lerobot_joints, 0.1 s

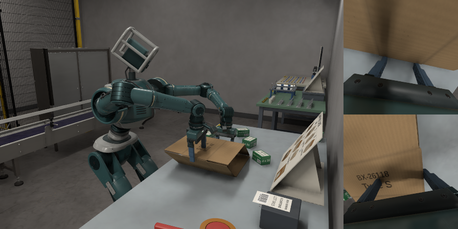R joints 116 34 -120 94 -63 67 50, 490 -137 124, 0 17 -99, 0 -99 -17, 110. L joints 91 46 -106 93 -87 72 -44, 492 222 13, 0 -8 -100, -100 0 0, 70. Torso joints 281. Base. Camera 911 -1105 577, -48 84 -26, 87 50 0
{"right_j1.pos": 115.6, "right_j2.pos": 34.0, "right_j3.pos": -120.1, "right_j4.pos": 94.1, "right_j5.pos": -62.9, "right_j6.pos": 67.1, "right_j7.pos": 49.7, "right_grip.pos": 100, "left_j1.pos": 91.2, "left_j2.pos": 45.6, "left_j3.pos": -105.6, "left_j4.pos": 93.0, "left_j5.pos": -86.8, "left_j6.pos": 72.1, "left_j7.pos": -43.8, "left_grip.pos": 64, "t1.pos": 281.5, "forward.pos": 0.0, "left.pos": 0.0, "turn_left.pos": 0.0}

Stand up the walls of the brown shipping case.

{"right_j1.pos": 116.2, "right_j2.pos": 34.5, "right_j3.pos": -118.6, "right_j4.pos": 93.9, "right_j5.pos": -61.3, "right_j6.pos": 67.6, "right_j7.pos": 49.3, "right_grip.pos": 100, "left_j1.pos": 91.2, "left_j2.pos": 45.1, "left_j3.pos": -105.4, "left_j4.pos": 93.2, "left_j5.pos": -86.0, "left_j6.pos": 71.2, "left_j7.pos": -43.2, "left_grip.pos": 64, "t1.pos": 279.9, "forward.pos": -0.1, "left.pos": -0.1, "turn_left.pos": 0.0}
